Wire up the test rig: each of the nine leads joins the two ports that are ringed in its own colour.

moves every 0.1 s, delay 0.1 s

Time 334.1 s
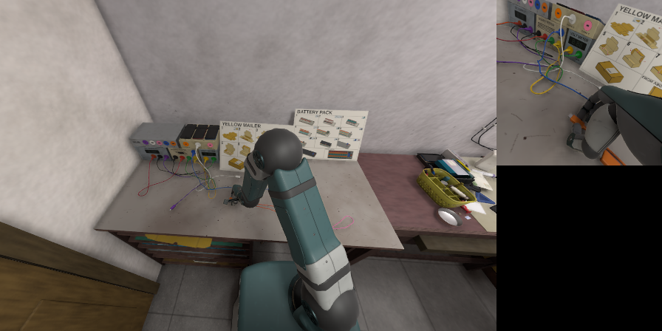C548 R480693363465594498494500600004t518532606i518558607m506543574e516561312

Ri501495498m500500497
R500499500t500503499m500500497
R500492500m500500497
R500482499500499500500m500500497
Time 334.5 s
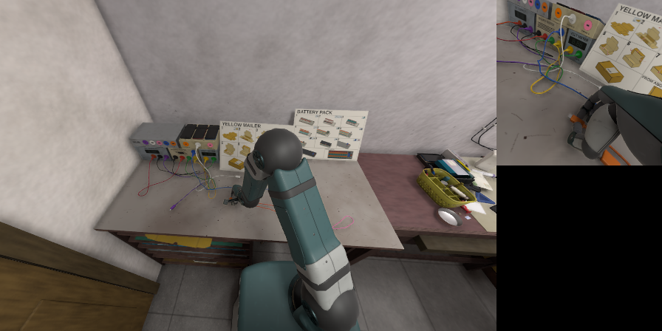C548 R480693363466594498494500600002t518534606i519558608m507544570e516561312

R499467498m500500497
R498455496500499500500m500500497
R497449494500498500500m500500497
R496450489500496498500
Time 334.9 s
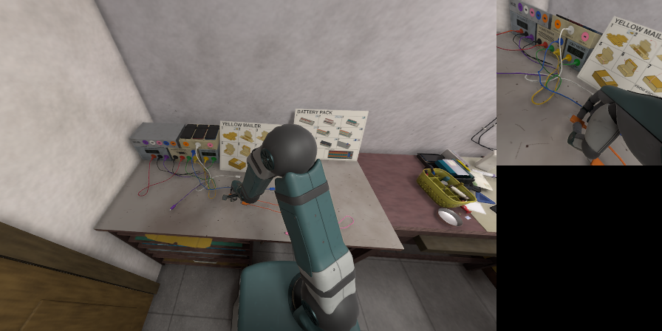C548 R479681363466594498493499600002t518534606i519558608m507544566e520553303

R492457481502489494500m500501498
R490468473503481489500t501504498i501494497
R488485467505475486500t501505497i501493496
R488501465506472484500t501506497i501492496m500501499
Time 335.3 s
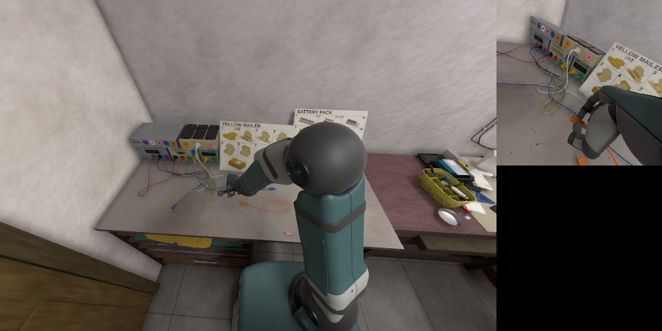C548 R477664355474596496478498598002t518534606i519558608m507544564e527542287

R487517464506471485500t501507496i502491495
R487528465505474487500t501508496i502490495
R489539470503481491500t501507497i502492496
R491545476502488496500t501506497i501493496
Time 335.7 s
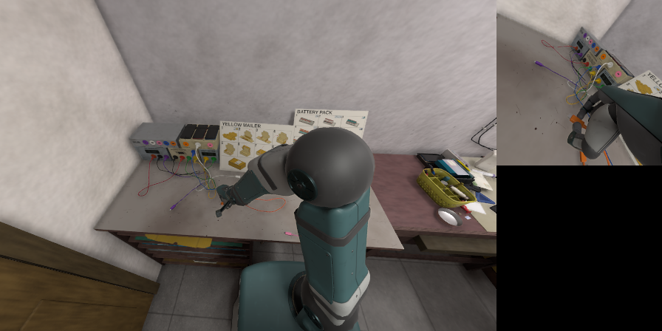C548 R474667343494600498446498584002t518534606i519557608m507545563e524542284

R490547479501492499500t501505498i501494497
R489543481500494500500t500503499i500496498
R490532484499496500500t500503498
R492520489500497500500
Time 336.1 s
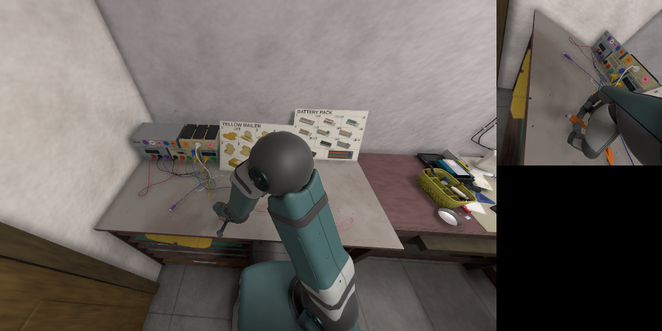C548 R470687333500600501432500573002t518534606i519557608m507545563e511551294

R495509494
hold
hold
R500500500500500500500
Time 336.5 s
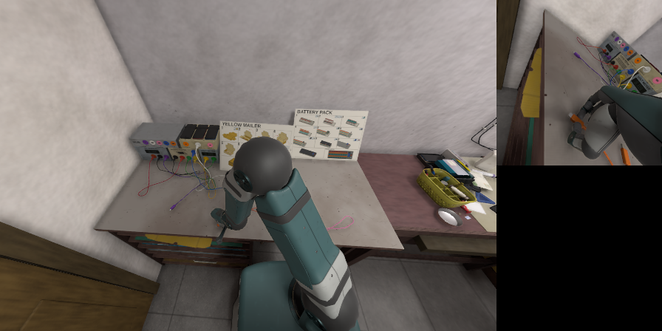C548 R468692330500600500430500571002t518534606i518557608m507545563e507554296

hold
Rt500501499i500498499
Rt501500500i500499500
Rt500498500i500502500
Rt500495502i500504500
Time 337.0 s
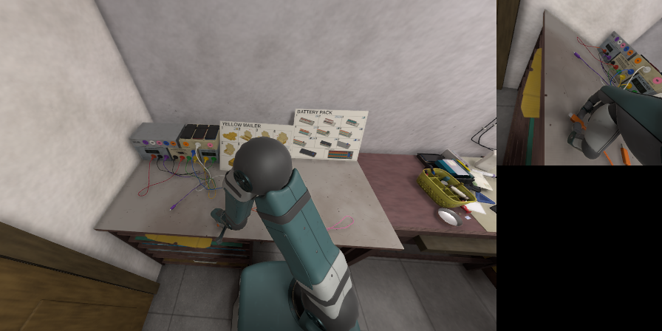C548 R468692330500600500430500571003t518534606i518558608m507545563e507554296

Rt499493501i499509499m500499503
Rm500499506
Rt499498499i499504500
Rt500501499m500500506
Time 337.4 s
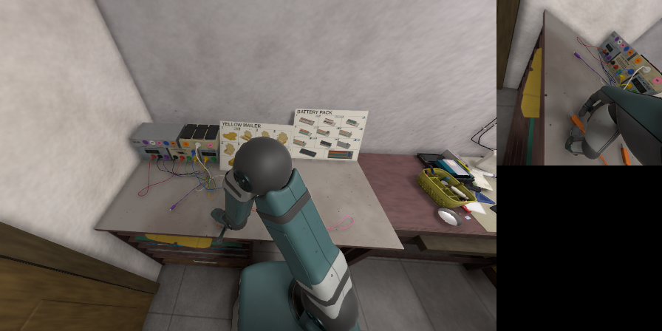C548 R468692330500600500430500571013t517527607i517566608m507544567e507555296

Rm500500505
Rm500499505
R500495500
R501486501500501500500
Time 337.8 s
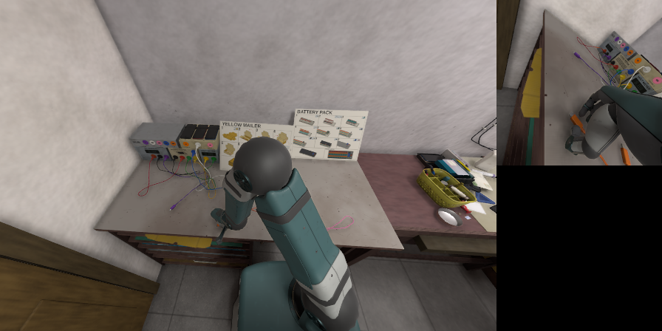C548 R468692330500600500430500571012t518528606i517566608m507544572e507555296

R504479503
R507478506500502500500
R506484506500502500500
R503492503
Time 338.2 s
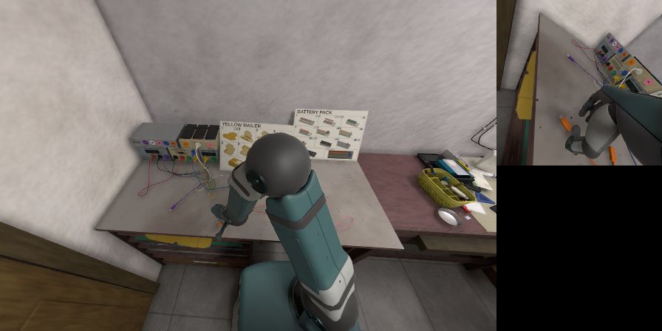C548 R470684332500600501431499573011t518528606i517566608m507543574e512550292

hold
hold
hold
R504499500497504500500t500498500i500502500
R509497500493509501500
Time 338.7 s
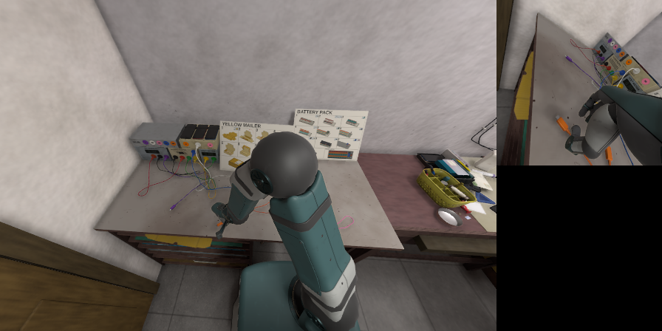C548 R470683332500600501432500573011t518528606i517566608m507543574e513548291

R517495499488517502500
R523493497484524502500
R527492497482529502500
R528492496482531502500
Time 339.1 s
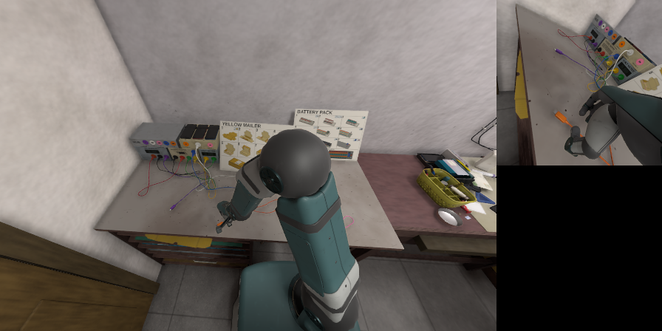C548 R476682331496599486449510585014t518526606i517568608m507543574e518546289

R529493496482531501500
R529493497483532500500
R529493497484533500500
R530494496484533499500
